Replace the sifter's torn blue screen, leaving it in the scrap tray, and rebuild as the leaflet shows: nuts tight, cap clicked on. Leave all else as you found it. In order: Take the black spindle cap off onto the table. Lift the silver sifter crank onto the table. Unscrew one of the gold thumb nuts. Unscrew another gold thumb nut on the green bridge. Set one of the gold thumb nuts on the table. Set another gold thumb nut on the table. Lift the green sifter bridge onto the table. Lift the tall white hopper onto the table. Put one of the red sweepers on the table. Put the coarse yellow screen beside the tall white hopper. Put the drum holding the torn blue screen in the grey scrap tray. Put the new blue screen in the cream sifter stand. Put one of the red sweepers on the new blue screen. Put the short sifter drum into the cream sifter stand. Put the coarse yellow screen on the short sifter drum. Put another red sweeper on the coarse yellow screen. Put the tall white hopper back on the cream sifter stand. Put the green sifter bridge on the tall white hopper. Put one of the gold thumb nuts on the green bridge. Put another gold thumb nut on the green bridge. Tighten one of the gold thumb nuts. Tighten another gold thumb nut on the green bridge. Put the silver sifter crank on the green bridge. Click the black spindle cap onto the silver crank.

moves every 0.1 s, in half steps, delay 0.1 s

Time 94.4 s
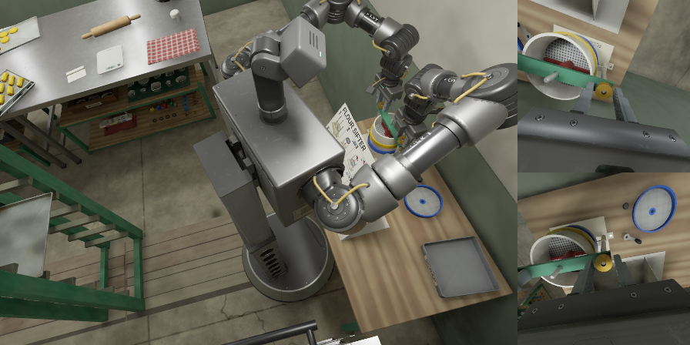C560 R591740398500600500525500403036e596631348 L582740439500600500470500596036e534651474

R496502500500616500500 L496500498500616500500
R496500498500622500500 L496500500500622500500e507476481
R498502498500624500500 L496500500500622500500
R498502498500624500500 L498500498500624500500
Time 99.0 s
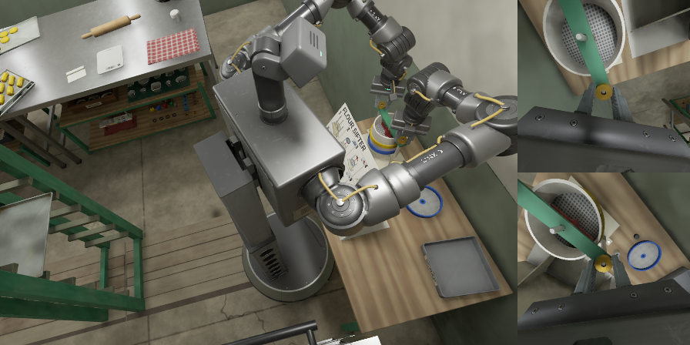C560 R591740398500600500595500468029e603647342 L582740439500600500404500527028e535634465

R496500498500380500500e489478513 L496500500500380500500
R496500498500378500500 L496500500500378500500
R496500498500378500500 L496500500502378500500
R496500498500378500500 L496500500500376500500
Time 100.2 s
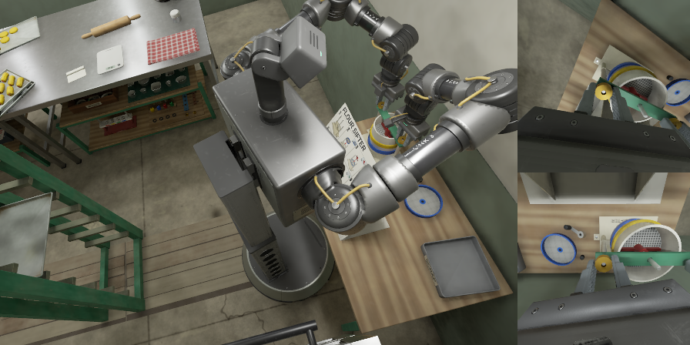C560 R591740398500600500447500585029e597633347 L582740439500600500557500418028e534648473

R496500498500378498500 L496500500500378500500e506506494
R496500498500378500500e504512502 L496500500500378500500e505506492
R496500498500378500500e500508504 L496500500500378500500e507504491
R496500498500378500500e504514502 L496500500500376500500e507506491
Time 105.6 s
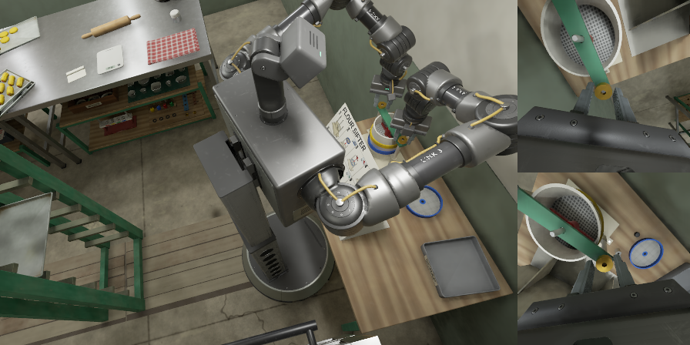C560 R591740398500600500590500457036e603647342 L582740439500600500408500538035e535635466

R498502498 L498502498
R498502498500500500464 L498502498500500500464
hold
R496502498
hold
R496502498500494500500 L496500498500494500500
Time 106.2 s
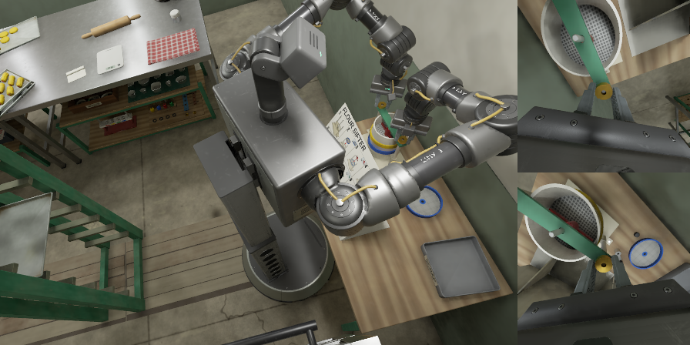C560 R591740398500600500590500457029e603647342 L582740439500600500408500538029e535636466

R496502498500456500500 L496500498500456500500
R496502498500414500500e493486511 L496500498500414500500
R496502498500388500500 L496500498500386500500
R496502498500382500500 L496500498500380500500
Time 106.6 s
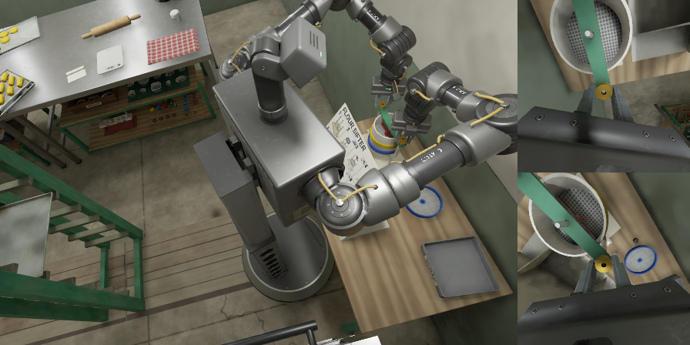C560 R591740398500600500599500483029e603645342 L582740439500600500401500512028e535637468

R496502498500380500500 L496500498500380500500
R496502498500382500500e487480515 L496500498500382500500
R496502498500382500500 L496500498500382500500
R496502498500382500500 L498500498500382500500
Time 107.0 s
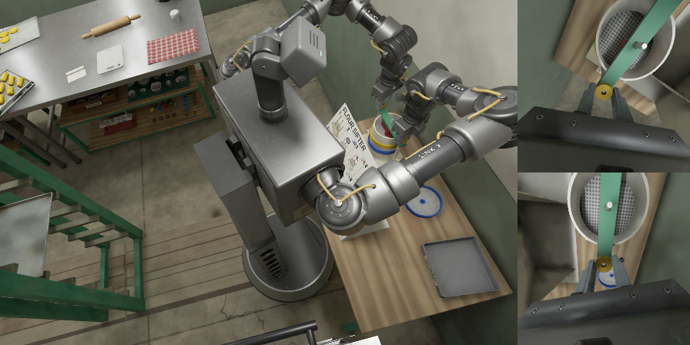C560 R591740398500600500581500559029e601641344 L582740439500600500423500436028e535643471

R496502498500380498500 L498500498500380500500
R496502498500382500500e487482517 L498500498500382500500e506512496
R496502498500380500500 L498500498500382500500
R496502500500380500500 L498500498500382500500e505500492
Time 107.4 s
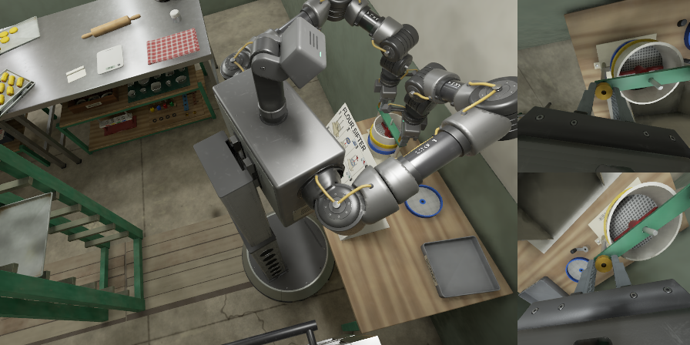C560 R591740398500600500514500599029e599636346 L582740439500600500492500400028e534648473

R496502500500380500500e491494513 L496500498500380500500e506506494
R496502500500382500500e497502508 L496500498500380500500e505500492
R496502500500382500500e502510504 L496500498500382500500e506504494
R496502500500380500500 L496500498500382500500e506508494
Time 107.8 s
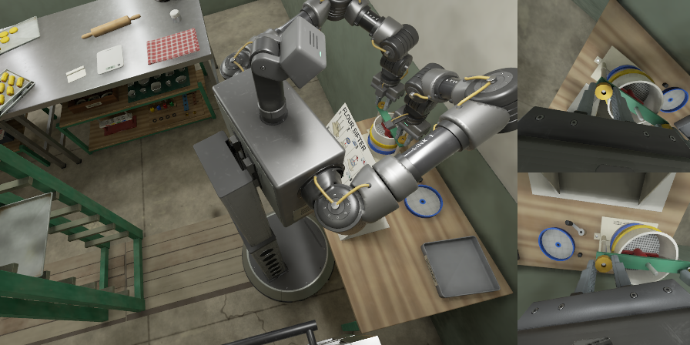C560 R591740398500600500438500578029e597632347 L582740439500600500567500426028e534647473

R496502500500380500500e498506506 L496500498500380500500e505506492
R496502500500382500500e504512502 L496500498500380500500e505506492
R496502500500382500500 L496500498500382500500e507500489
R496502500500382500500e502512506 L496500498500382500500
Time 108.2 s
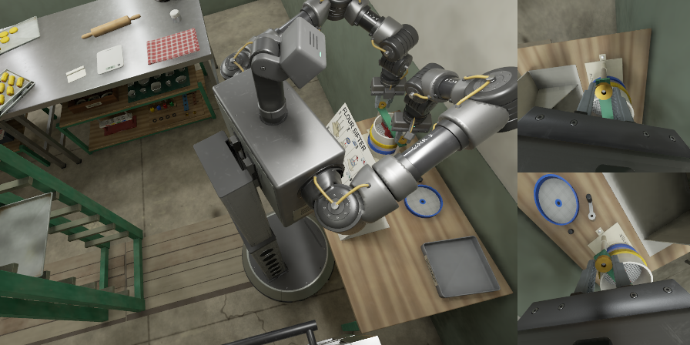C560 R591740398500600500400500509029e597632347 L582740439500600500600500497028e535647473

R496502500500380500500 L496500498500382500500e506506494
R496502500500380500500e504512502 L496500498500380500500e506508494
R496502500500382500500 L496500500500382500500e505500492
R496500500500390502500e504512502 L496500500500388500500
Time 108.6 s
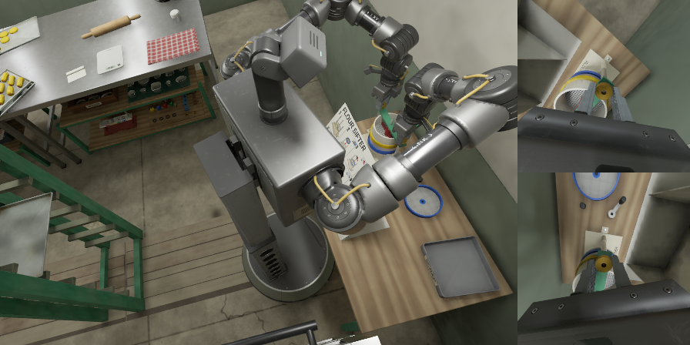C560 R591740398500600500425500434029e596632348 L582740439500600500572500570028e535647473

R496498500500426500500e506516500 L496498500500426500500
R496496500500468500500 L496496500500466500500
hold
L496498498
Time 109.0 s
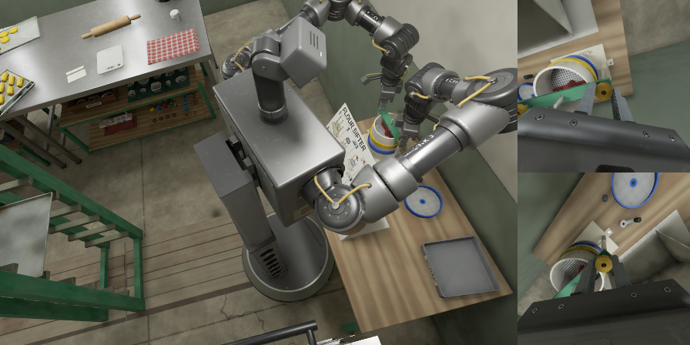C560 R592740398500600500468500405029e597633347 L582740439500600500526500596028e534648473

hold
hold
hold
R496480498 L496482498
R498464498 L498464502500502500500e499474492
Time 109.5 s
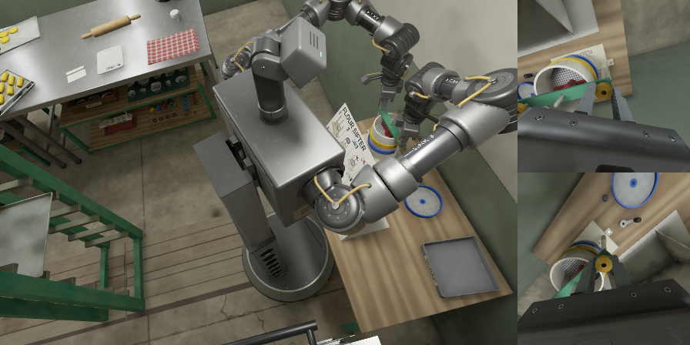C560 R591739398500600500468500405029e597633347 L582739439500600500526500597028e534648473

R512462495500510500500 L507454511500506500500
R527476488500522500500 L518464525500514500500
R547496482500542500500 L537488541500526500500
R559512481500558500500 L550516554500540500500
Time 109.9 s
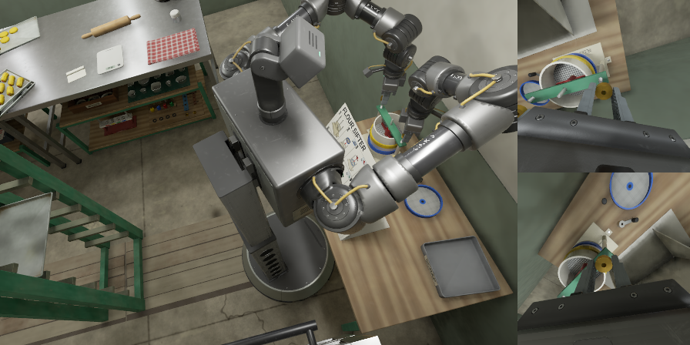C560 R594733397500600500462500408029e597629344 L584732442500600500530500595028e533642472

R561524481500570500500 L553548556500556500500
R553530484500572500500 L544574551502566498500
R541534485500572498500 L531590538502572498500
R535538487500572498500 L518596525502574498500
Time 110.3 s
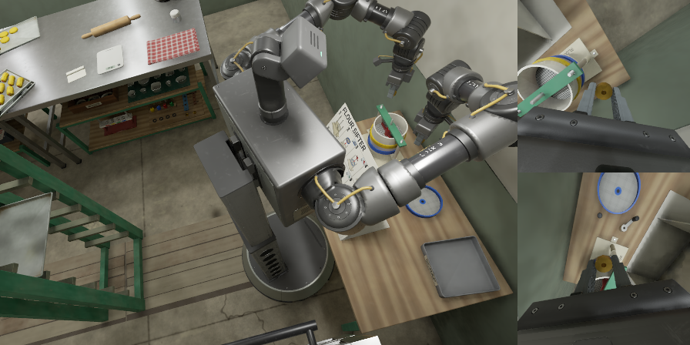C560 R606737394499600500426499432029e601634339 L594739452499600500561501579028e537646469

R529546488500572498500 L511604515500574498500
R525554490500572500500 L507612510500570498500e524598468
R519570492500568500500 L502616506500558500500e517616467
R514582495500560500500 L496614504502542500500e513618463
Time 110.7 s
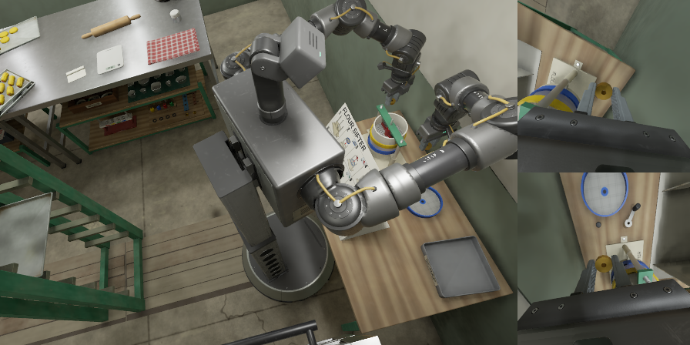C560 R612745392500600500403500475029e605644337 L598759456500600500591500541028e541659464

R506590496500538498500 L492606501502524500500e509608455
R500590498 L490594499e508594449
R494596496 L490580495e508580445
R496594498 L492560497
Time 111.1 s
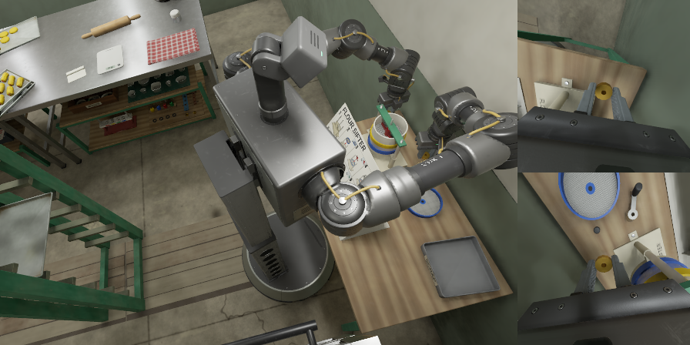C560 R615762391500600499400500504029e606658339 L598780457499600500598501522028e542678459

R496592498 L494538496
R498588500 L492522499
R496574498 L490508499
R496558498
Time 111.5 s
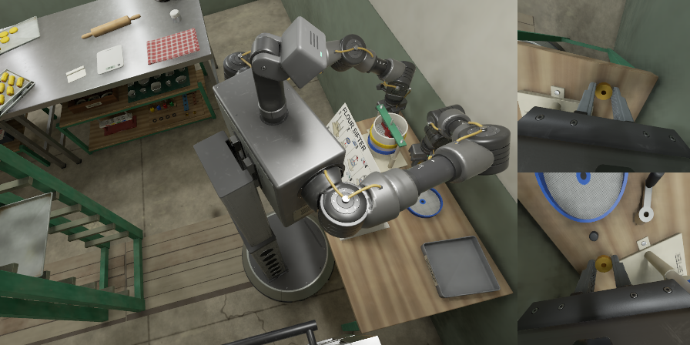C560 R615780391500600499400500504029e605672342 L599789457499600500597500522028e543686454

R496536498
R496520498
R496508498
hold
